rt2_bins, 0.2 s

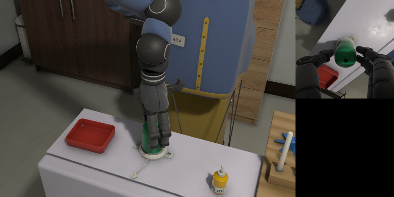R 687 42 990, -1 0 -100, 80 60 -1, 63, tips 0 -44 177, 15 42 178, -15 42 178. Camera 1391 299 1671, -75 -29 -60, -36 93 0

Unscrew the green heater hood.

0 128 128 128 128 128 128 164 128 132 128 128 123 128 128 124 128
